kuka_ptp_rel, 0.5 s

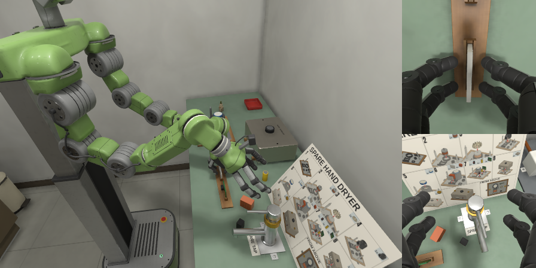R joints 20 -12 73 67 37 -101 115, 624 -372 317, 69 -15 -71, -21 -98 0, 94, tips 19 -55 147, 18 55 147, -18 55 147, -18 -55 147. L joints -28 22 31 40 37 -114 66, 546 -52 49, 0 0 -100, -100 -1 0, 27, tips 19 22 147, 18 -21 146, -18 -22 146, -18 21 147. Torso joints 783. Base. Camera 453 -809 807, 2 82 -58, 99 -8 -8

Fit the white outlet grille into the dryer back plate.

R: GRIP(94.4)
L: PTP_REL {A1 0.11, A2 -0.16, A3 0.12, A4 0.12, A5 0.05, A6 -0.09, A7 -0.06}
L: GRIP(18.5)
L: SET_thumb({thumb_x 0.0, thumb_y -5.1, thumb_z 0.0})
L: SET_index({index_x 0.0, index_y 4.3, index_z -0.1})
L: SET_middle({middle_x 0.0, middle_y 4.3, middle_z -0.1})
L: SET_ring({ring_x 0.0, ring_y -5.3, ring_z -0.1})
